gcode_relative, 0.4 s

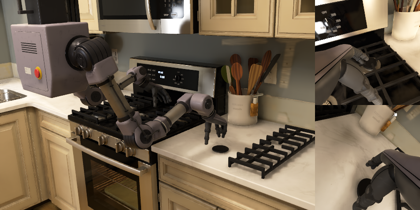R 558 -351 49, 0 0 -100, 100 0 0, 96, tips 15 -10 124, 25 100 126, 5 103 125, -11 40 66, -27 38 60. L 677 96 114, 0 -44 -90, -100 0 0, 96, tips 15 10 124, 26 -103 125, 5 -103 125, -16 -103 122, -39 -98 105. Base. Camera -646 -1242 651, 67 69 -28, 71 -70 -5

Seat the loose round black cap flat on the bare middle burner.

T1 G91 G1 X-1.0 Y-30.1 Z0.4 A0.0 B0.1 C0.6 S96.0
